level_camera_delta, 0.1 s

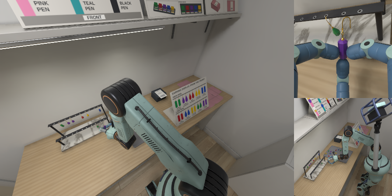R -309 659 363, -79 35 50, 56 74 36, 11, tips 0 -14 133, 12 7 133, -11 6 132. Base. Camera 739, 0 70 72, 100 0 0

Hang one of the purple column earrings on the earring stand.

R470504511499500514499t500501499i500499499m499501501
